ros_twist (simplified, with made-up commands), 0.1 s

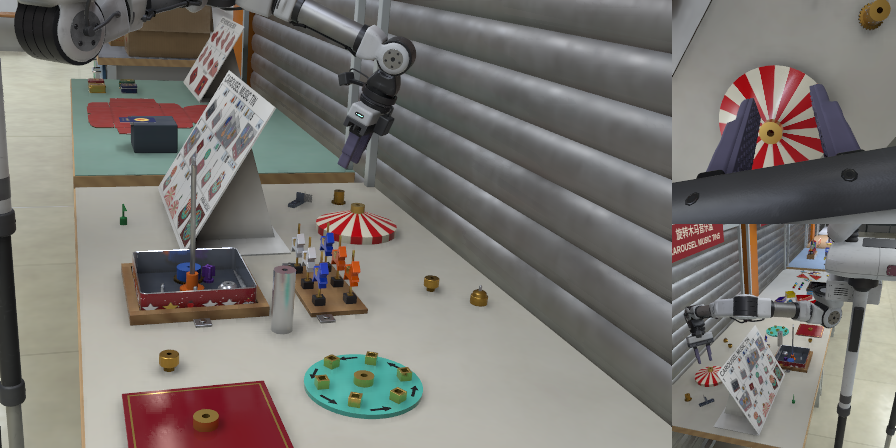R 772 129 135, -26 23 -94, 68 73 0, 42. Base. Camera 267 -1338 509, 30 90 -31, 95 -29 7

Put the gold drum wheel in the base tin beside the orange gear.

twist: {linear: {x: 0.068, y: 0.227, z: -0.027}, angular: {x: 0.02, y: 0.05, z: -0.67}}
gripper: {position: 0.042}
cmd_vel: {linear: {x: 0.000, y: 0.000}, angular: {z: 0.00}}
